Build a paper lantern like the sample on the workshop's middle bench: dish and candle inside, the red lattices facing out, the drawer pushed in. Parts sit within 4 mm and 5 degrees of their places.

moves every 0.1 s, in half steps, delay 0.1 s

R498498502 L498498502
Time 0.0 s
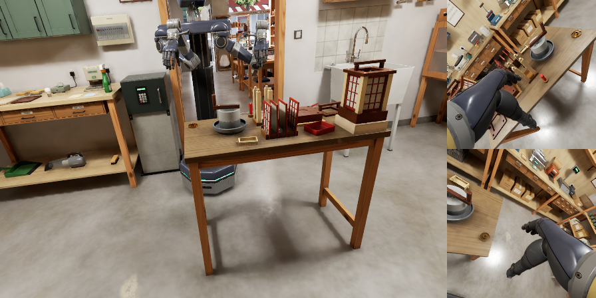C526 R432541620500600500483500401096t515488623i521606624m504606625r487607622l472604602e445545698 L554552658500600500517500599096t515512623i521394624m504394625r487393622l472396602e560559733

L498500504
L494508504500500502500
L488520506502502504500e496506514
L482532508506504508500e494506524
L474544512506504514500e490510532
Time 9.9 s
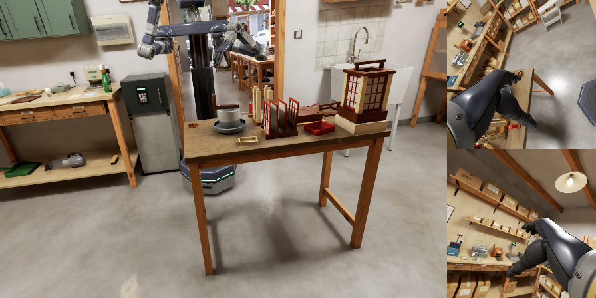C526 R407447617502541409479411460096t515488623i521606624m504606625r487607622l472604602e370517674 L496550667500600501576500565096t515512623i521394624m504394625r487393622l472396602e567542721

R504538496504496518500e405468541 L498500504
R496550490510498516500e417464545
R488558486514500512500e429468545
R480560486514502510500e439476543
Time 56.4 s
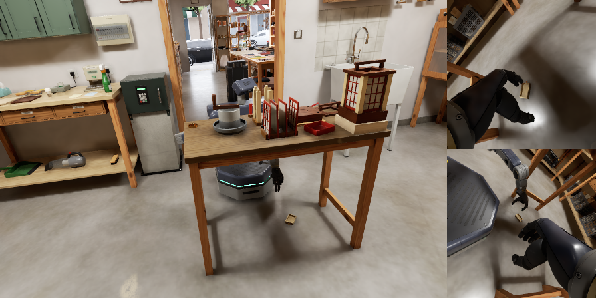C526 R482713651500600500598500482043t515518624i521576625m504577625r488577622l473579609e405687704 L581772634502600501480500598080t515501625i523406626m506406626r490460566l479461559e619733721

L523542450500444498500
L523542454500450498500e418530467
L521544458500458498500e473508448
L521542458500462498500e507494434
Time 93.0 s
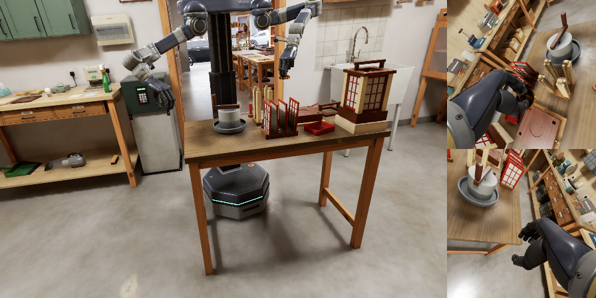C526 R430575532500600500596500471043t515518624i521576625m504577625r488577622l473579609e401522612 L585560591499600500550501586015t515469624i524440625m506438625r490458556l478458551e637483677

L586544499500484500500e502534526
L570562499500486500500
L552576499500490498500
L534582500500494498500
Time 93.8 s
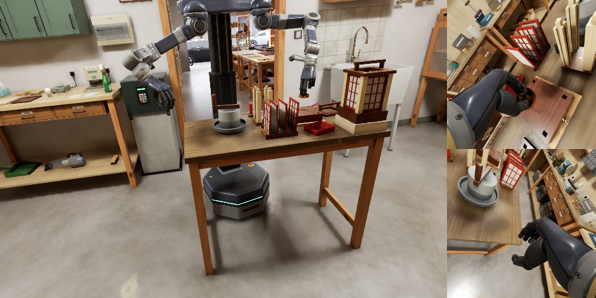C526 R430575532500600500596500471043t515518624i521576625m504577625r488577622l473579609e401522612 L606591590499600501537500593015t515469624i524440625m506438625r490458556l478458551e637506679

L500562502498500498500
L498540502
hold
L500500504
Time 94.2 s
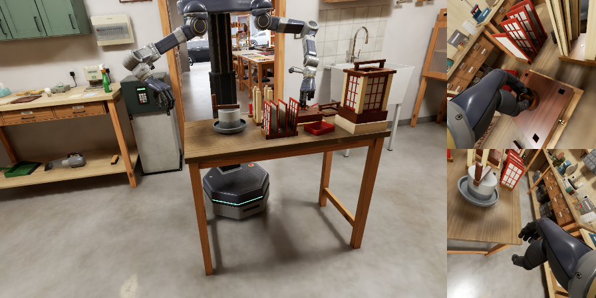C526 R430575532500600500596500471043t515518624i521576625m504577625r488577622l473579609e401522612 L606603590500600500537500593015t515469624i524440625m506438625r490457555l478458551e635513678

hold
hold
L500506502
L500516502
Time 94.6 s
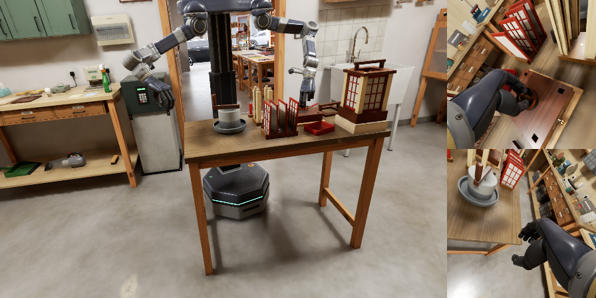C526 R430575532500600500596500471043t515518624i521576625m504577625r488577622l473579609e401522612 L607603590500600500537500593015t515469624i524440625m506438625r490457555l478458551e635513678

L500518502
L500516502
L500508502
L502502502
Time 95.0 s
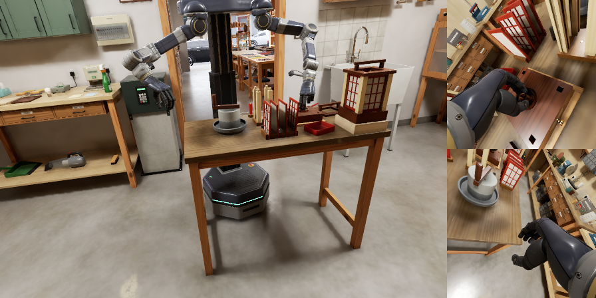C526 R430575532500600500596500471043t515518624i521576625m504577625r488577622l473579609e401522612 L606607590500600500537500593015t515469624i524440625m506438625r490457555l478458551e635516678

L502502502502500500500
hold
hold
L502500502t500490497i499506498m501503499
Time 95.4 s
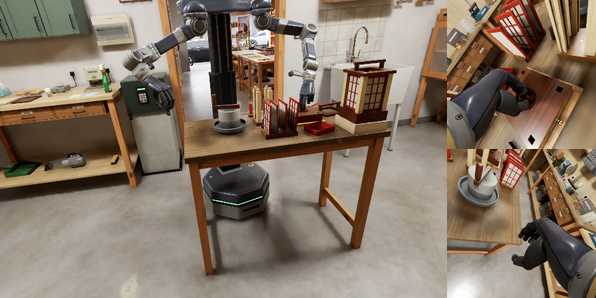C526 R430575532500600500596500471043t515518624i521576625m504577625r488577622l473579609e401522612 L606607590500600501537499593015t515469624i524440625m506438625r490457555l478458551e635516678

Lt500497499i500502499m500501499
L502498502t500501500i500499500m500499500
L502494502t500502500i500498500m499498500
L502476504t500503500i500497500m500497500
L500452504t500504500i500496500m500496500e510462502
L496422504t500511500i500487500m500489500r500501504l501502503e514440506
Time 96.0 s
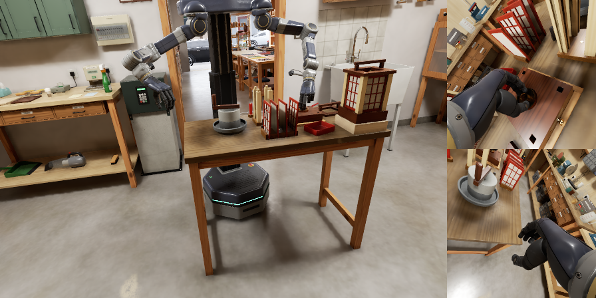C526 R430575532500600500596500471043t515518624i521576625m504577625r488577622l473579609e401522612 L607603590500600501537499593021t515472624i524437625m506435625r490457555l478458551e636511678

L490400506498504500500l501503504e512432512
L476388512498510500500r500502507l500501504e508432518
L458388519500518500500r500501504l500501502e504436518
L436402531500528502500r500500502l500500502e502450518
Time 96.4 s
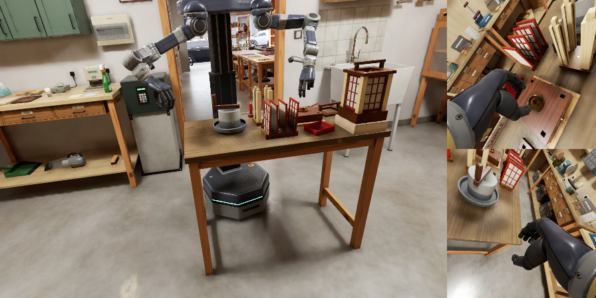C526 R430575532500600500596500471043t515518624i521576625m504577625r488577622l473579609e401522612 L603581592500600500542500591042t515482624i524425625m506425625r490459561l478460555e638496682

Re500502496 L415422541500536502500r500500502e500464512
L399448549500544502500m501499500r500500502l500500502e500484502
L389468553498548502500r500500502e500498488
L385482555498550502500r500500502l501500502e502504474
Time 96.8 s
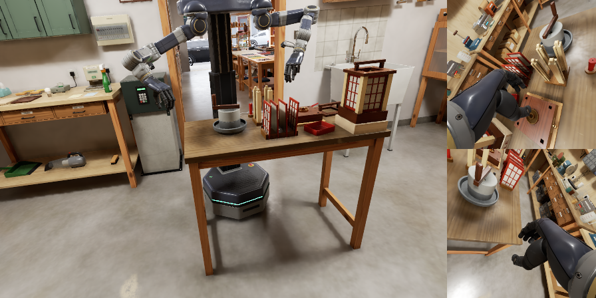C526 R430575532500600500596500471043t515518624i521576625m504577625r488577622l473579609e401522612 L584566601500600499567501575043t515482624i524424625m506424625r490460564l478461557e638491683

L385488555500550502500r500500502e503508456
L385494555500550502500e501510438
L387504553500548504500l500500501e495514420
L397524549500544504500
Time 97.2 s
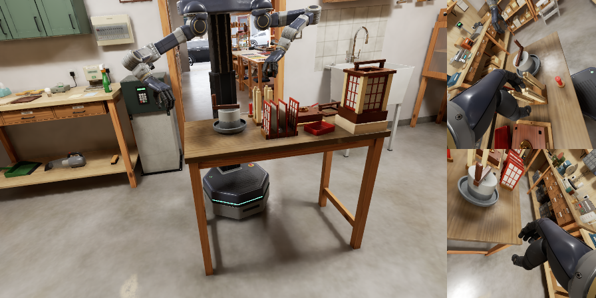C526 R430574532500600500596500471043t515518624i521576625m504577625r488577622l473579609e401522612 L558564612499600499590502544043t515482624i524424625m507424625r490460566l479460559e638492670

L409546543500540502500
L430570535500530502500
L450588525500520502500e477562440
L472596516498512502500e476562462
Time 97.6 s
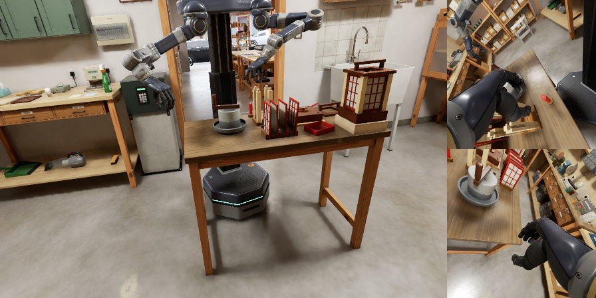C526 R430575532500600500596500471043t515518624i521576625m504577625r488577622l473579609e401522612 L540577620497600500598503519043t515482624i524424625m507424625r490459566l478461559e633503653

L488596510498506500500
L496578506
L500556504
L502528502
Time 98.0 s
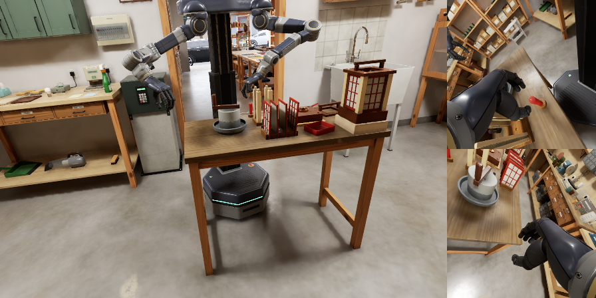C526 R430575532500600500596500471043t515518624i521576625m504577625r488577622l473579609e401522612 L537596622497600499599503515043t515482624i524424625m507424625r490459566l478461559e630515650

L502508502
hold
hold
L500510504500502502500t500496500i499504500m500503500
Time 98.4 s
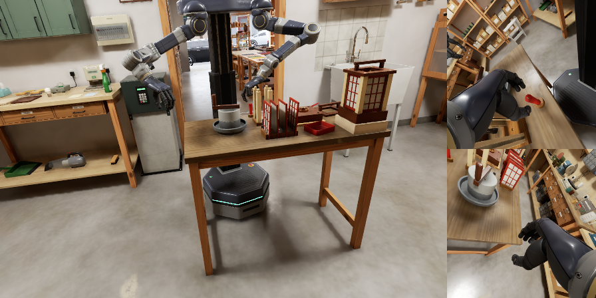C526 R430575532500600500596500471043t515518624i521576625m504577625r488577622l473579609e401522612 L537598622497600499599503515043t515482624i524424625m507424625r490459566l478461559e629515650

L502522504t500495500m500504500
L502528502i500504500
L502528502t500496500i500504500m500504500
L500526504t500497500i500504500m500504500
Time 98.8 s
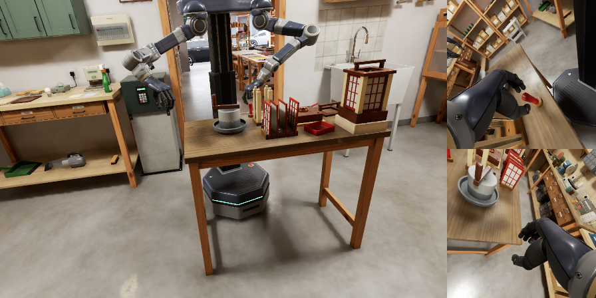C526 R430575532500600500596500471043t515518624i521576625m504577625r488577622l473579609e401522612 L537604622496600500599504514034t515478624i524429625m507428625r490459566l478461559e628518650

L500524504500500500500t500497500i500504500
L500514502t500497500i500504500m500504500
Lt500497500i500504500m500504500
Lt500496500i500504500
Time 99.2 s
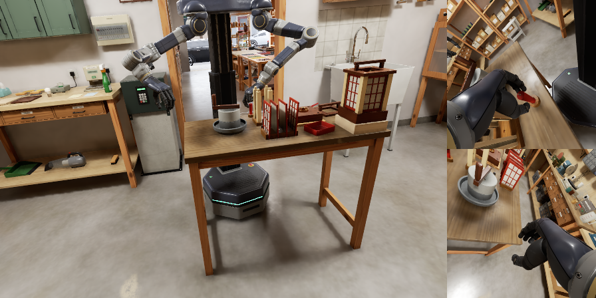C526 R430575532500600500596500471043t515518624i521576625m504577625r488577622l473579609e401522612 L537607622496600500599504514025t515474624i524434625m506433625r490459566l478461559e627520650

Lt500496500i500504500m500504500
Lt500496500i500504500m500504500
Lt500496500i500504500
Lt500496500i500504500m500504500
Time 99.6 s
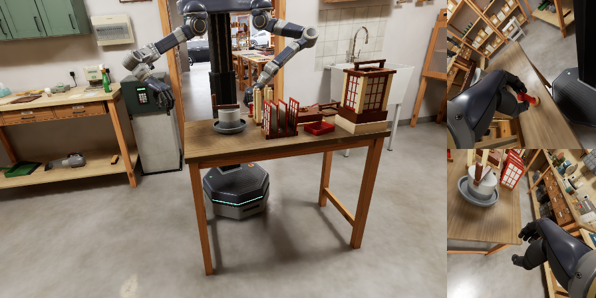C526 R430575532500600500596500471043t515518624i521576625m504577625r488577622l473579609e401522612 L537607622496600500599504514017t515470624i524439625m506438625r490459566l478461559e627520650

Lt500501500i500499500m500504500
Lt500499500i500501500m500499500
Lt500492498i499504499m500501499r500500499
Lt501486496i499507498m499503498r500500497l501500497
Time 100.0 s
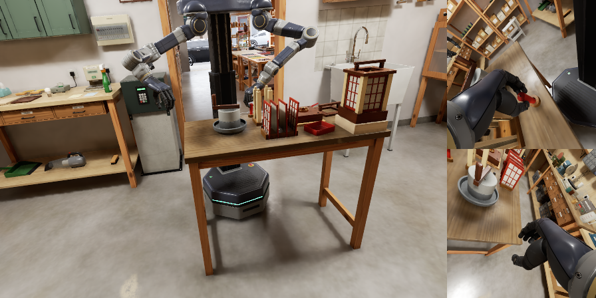C526 R430575532500600500596500471043t515518624i521576625m504577625r488577622l473579609e401522612 L537607622496600500599504514016t515469624i524439626m507438625r490459566l478461559e627520650

Lt501489497i499505498
Lt501489497i499506498m500505498r500500497
L500500502r500500497l501500498
Lt501489497i499507498m500506498l501500498
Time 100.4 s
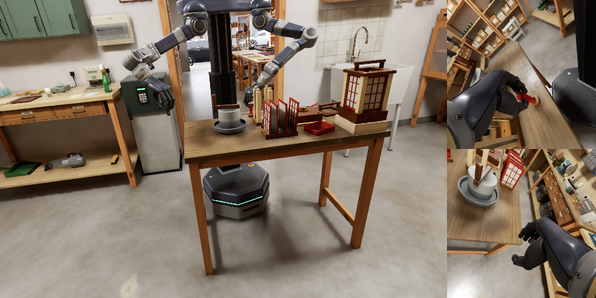C526 R430575532500600500596500471043t515518624i521576625m504577625r488577622l473579609e401522612 L537607622496600500599504514013t515468624i524440625m506439625r490460562l479461556e627520650

Lt501488497r500500497l500500498
Lr500500497l500500498
Lt502487496l500500498
L500488502r500499497l500499498
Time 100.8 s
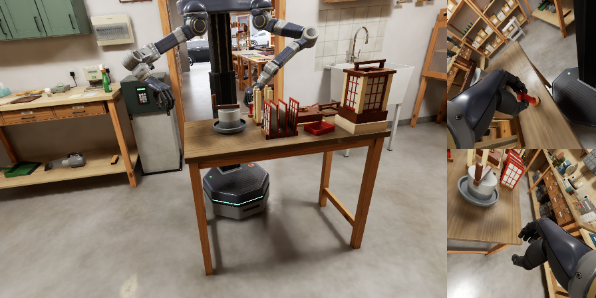C526 R430575532500600500596500471043t515518624i521576625m504577625r488577622l473579609e401522612 L537607622496600500599504514013t515468624i524440625m506439625r490460559l479460553e627520650

L500466502i498507498
L502438502t502487496l500499499e514462498
L502414504i498508497m500507497r499499499l500499499e518444498
L500400504t501486495
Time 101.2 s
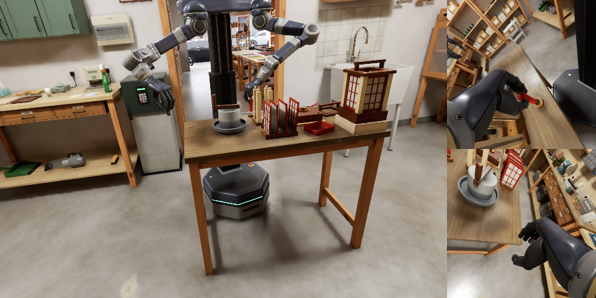C526 R430575532500600500596500471043t515518624i521576625m504577625r488577622l473579609e401522612 L537595622496600500599504514013t515467624i523440625m506439625r490459557l478459552e630513650

L500392502t501485495i499509497r500499499l500499499
L504390500500498500500r500498499
L510390498500496500500t502484495e514434518
L522396494500490500500e514434532
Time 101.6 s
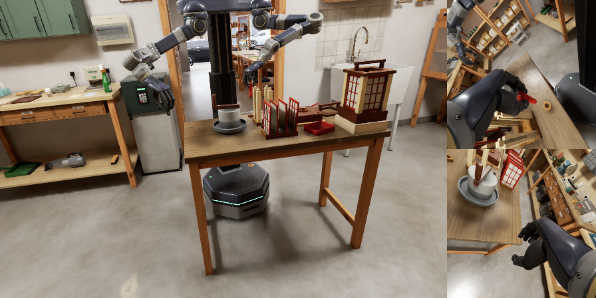C526 R430575532500600500596500471043t515518624i521576625m504577625r488577622l473579609e401522612 L538570621496600499599504515013t515467624i524441625m506439625r490457556l478458551e634498653

Re500500500 L540404487502482500500e517442558
L562422475502474502500e519458582
L582448465500466502500e513474592
L597476459500460500500e511488594
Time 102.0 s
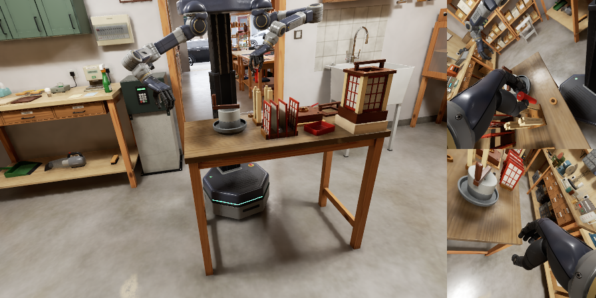C526 R430575532500600500596500471043t515518624i521576625m504577625r488577622l473579609e401522612 L550554616496600499594504533013t515467624i524440625m506439625r490457556l478458551e637488670

L601500457500456500500e501498576
L601512455500456500500e499502562
L601518455500456500500e497502548
L601522457500458498500
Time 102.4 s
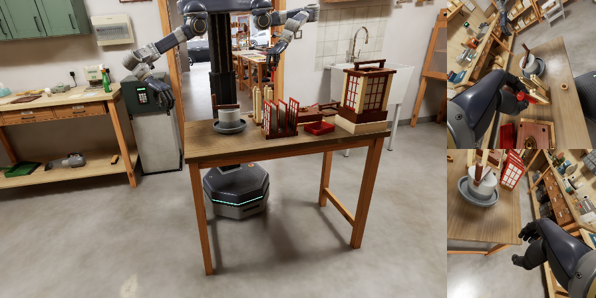C526 R430575532500600500596500471043t515518624i521576625m504577625r488577622l473579609e401522612 L572555606496600498578504563013t515467624i524440625m506439625r490457556l478458551e637488684

L599524459500458498500
L595528459498458500500
L588536463498462500500e500506506
L580548467500466498500e502510492
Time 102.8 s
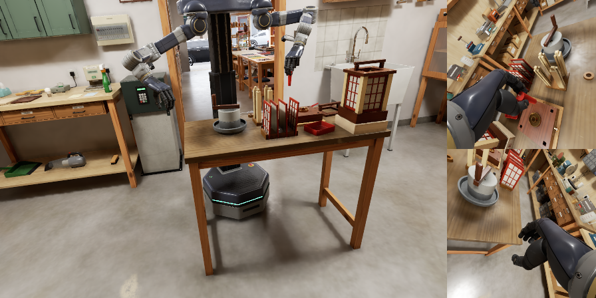C526 R430575532500600500596500471043t515518624i521576625m504577625r488577622l473579609e401522612 L593562597497600497555504583013t515467624i524440625m506439625r490457556l478458551e637491689

L568560471500470498500e504520484
L552572477500476498500
L536580484500484498500
L520576492498492500500
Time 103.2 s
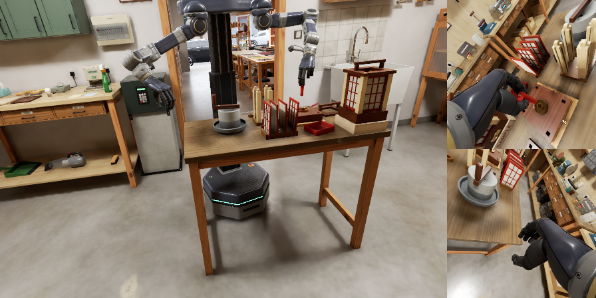C526 R430575532500600500596500471043t515518624i521576625m504577625r488577622l473579609e401522612 L606578591498600498539503592013t515467624i524440625m506439625r490457556l478458551e637498685

L508564500498496500500e498536490
L502542504e498520488
L500516502
hold
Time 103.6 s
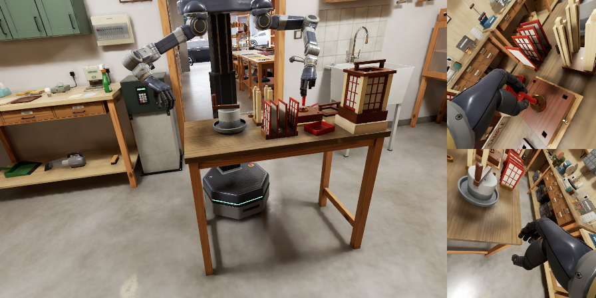C526 R430575532500600500596500471043t515518624i521576625m504577625r488577622l473579609e401522612 L607588591498600497537504593013t515467624i524440625m506439625r490457556l478458551e637504684

hold
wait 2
L500500502
L500504502
L498508502
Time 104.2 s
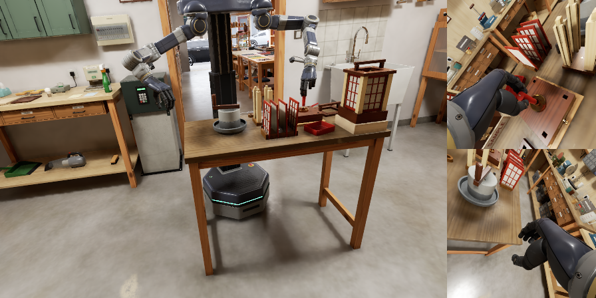C526 R430575532500600500596500471043t515518624i521576625m504577625r488577622l473579609e401522612 L607588590498600497537504593013t515467624i524440625m506439625r490457556l478458551e637504683

L498510502
L500510502500500498500t503484495m499507497
L500510502
L500510502
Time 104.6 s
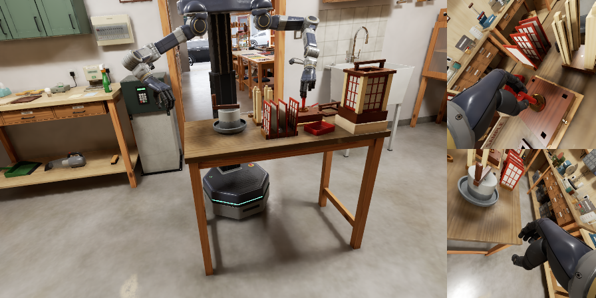C526 R430575532500600500596500471043t515518624i521576625m504577625r488577622l473579609e401522612 L607590590499600497537503593012t516467624i524440625m506439625r490457556l478458551e637505683

L500512502
L502510502
L500510502
L500510502
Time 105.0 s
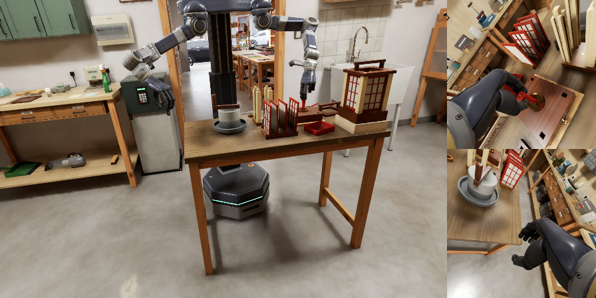C526 R430575532500600500596500471043t515518624i521576625m504577625r488577622l473579609e401522612 L607593590499600497537503593012t516467624i524440625m506439625r490457556l478458551e636507682

L500510502
L500506504
hold
L500500502
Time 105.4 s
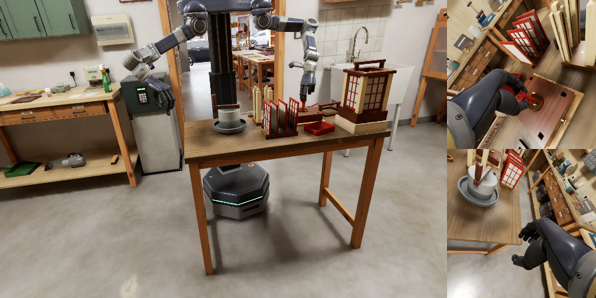C526 R430575532500600500596500471043t515518624i521576625m504577625r488577622l473579609e401522612 L607594590499600497537503593012t516467624i524440625m506439625r490457556l478458551e636509682

hold
Lt502486495
Lt501494498i499504499m500503499
L500498502t500501500i500499500m500499500
L500496502t500502500i500498500m500498500
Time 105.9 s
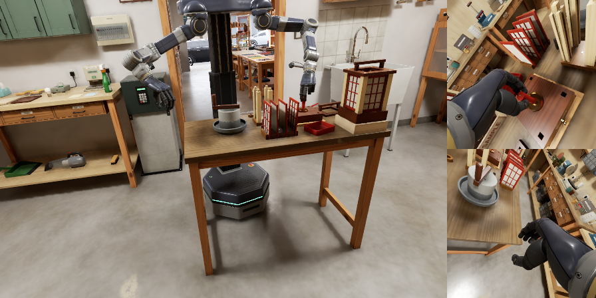C526 R430575532500600500596500471043t515518624i521576625m504577625r488577622l473579609e401522612 L607594590499600497537503593014t516469624i524440625m506439625r490457556l478458551e636509682

L500494502t500502500i500497500m500497500
L500482502t500503500i500496500m500496500
L500466502t500509500i500490500m500491500r500501502l500501501
L492448502498496500500t500512500i500487500m500488500r500502506l501502505e506458500
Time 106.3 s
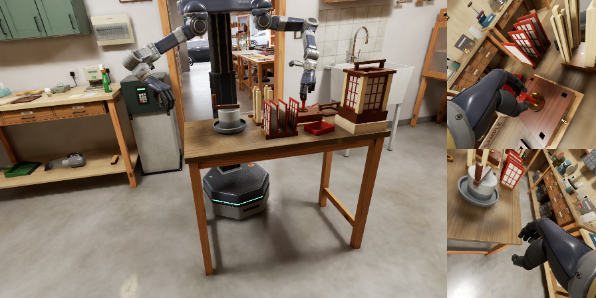C526 R430575532500600500596500471043t515518624i521576625m504577625r488577622l473579609e401522612 L607590590499600497537503593024t515473624i524434625m506434625r490457556l478458551e637506683

L480436502500492500500r500501504l500501504e508438492
L460438499500488502500r500503504l501502504e504456488
L440450497500484502500r500502504l501501504e500506500
L430456495502478500500m501499501l501501504e496550500
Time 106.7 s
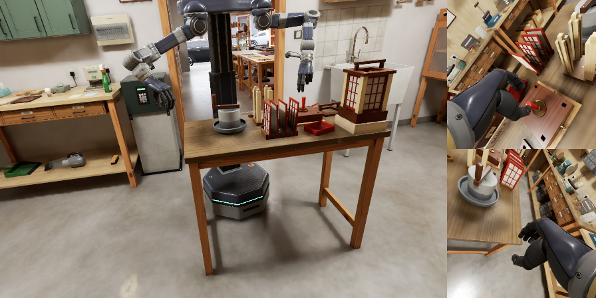C526 R430575532500600500596500471043t515518624i521576625m504577625r488577622l473579609e401522612 L598578590499600497530504595043t515482624i524424625m506424625r490460562l479461556e638499682

L420458493502472500500e492568482
L406458491500468500500r500500502e487572450
L396462489500464500500l500500501e481572418
L396468489500464500500r500499501e471562392
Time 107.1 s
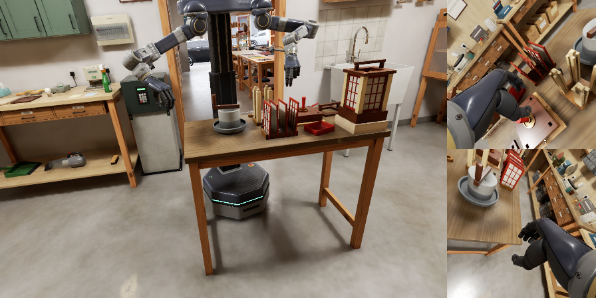C526 R430575532500600500596500471043t515518624i521576625m504577625r488577622l473579609e401522612 L578569588500600497507503600044t515483624i524424625m507423626r490460565l479461559e635514673

L402484491500466500500r500499501e459556381
L412506493500468500500e447552387
L442524499500480500500
L478536504500492500500
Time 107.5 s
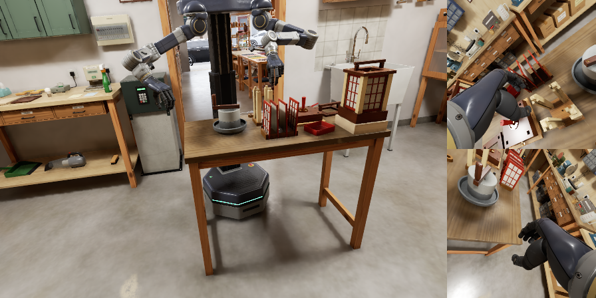C526 R429575531500600500596500471043t515518624i521576625m504577625r488577622l473579609e401522612 L560569585500600497485503599044t515483624i524424625m507423626r490460566l479461560e626525651

L498528504
hold
hold
hold
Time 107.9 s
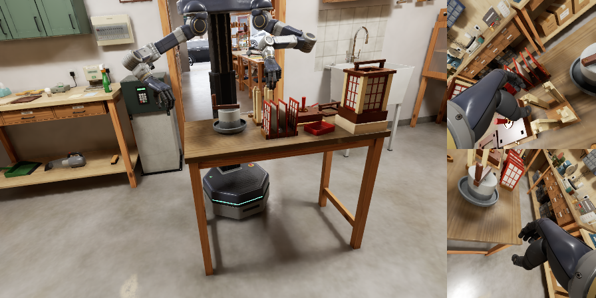C526 R430575532500600500596500471043t515518624i521576625m504577625r488577622l473579609e401522612 L559573586500600497484503599044t515483624i524424625m507423626r490460566l479461560e625527651

L502512502t500498500i500503500m500503500
L504526504t500495500i500505500m500506500
L504532506i500505500
L504532504500500500500t499496500i500505500m500506500
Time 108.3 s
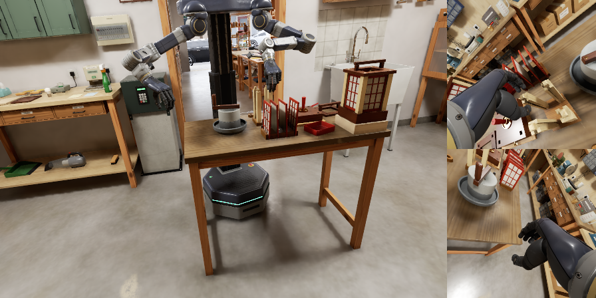C526 R430575532500600500596500471043t515518624i521576625m504577625r488577622l473579609e401522612 L560578586500600498484502599036t516479624i524428625m507428626r490460566l479461560e624529653

L502530502t499497500i500505500m500506500e498504502
L500526504t500497500i500505500m500506500
L500514504t500496500i500506500m500506500
Lt500496500i500506500m500506500
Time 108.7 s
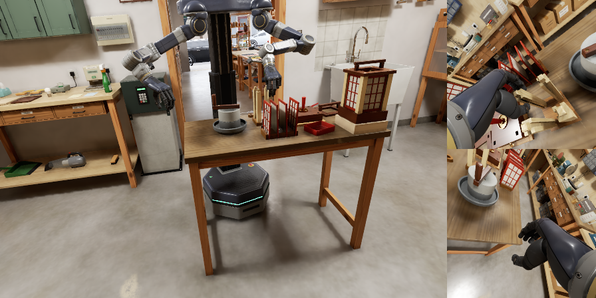C526 R430575532500600500596500471043t515518624i521576625m504577625r488577622l473579609e401522612 L560583586500600498485502599026t515475624i524434626m507435626r490460566l479461560e624530654

Lt500496500i500506500m500506500
Lt500496500i500506500m500506500
Lt500501500i499506500m500501499
Lt500496499i499502499m499503498
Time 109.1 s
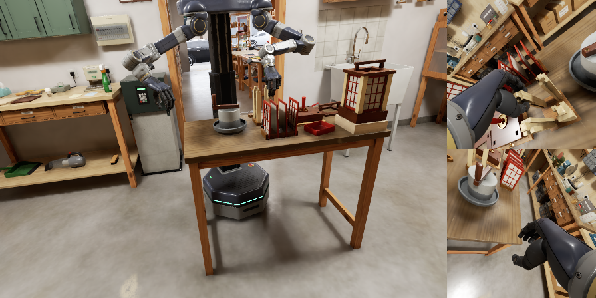C526 R430575532500600500596500471043t515518624i521576625m504577625r488577622l473579609e401522612 L560583586500600498485502599019t515474625i524441626m507440626r490460566l479461560e624530654

L500500502t501487497i499504498m499506497r500500498l500500498
Lt502479494i499506497m499509496r500500497l501500497
Lt502478494i498509497m500510496
Li498510497r500500497l501499497
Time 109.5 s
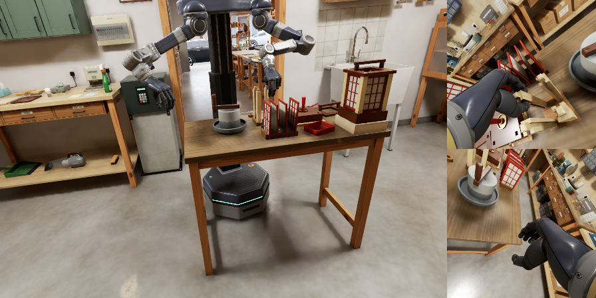C526 R430575532500600500596500471043t515518624i521576625m504577625r488577622l473579609e401522612 L560583586500600498485502599016t515472624i524441625m506441625r490460564l479461557e624530654

L502496502m499511496r500500497
L502478502l500500498
L504456502r500500497l500500498
L518440496
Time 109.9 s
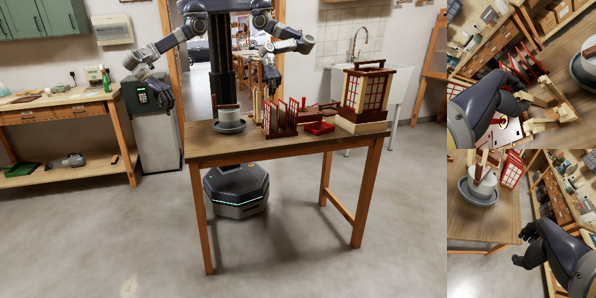C526 R430575532500600500596500471043t515518624i521576625m504577625r488577622l473579609e401522612 L560578586500600498485502599016t515472624i524441626m506441626r490460560l479460554e624529653

L536432488r500499497l500499498e524456500
L558438481500502500500
L578448473
L590462469r500499498l500499498
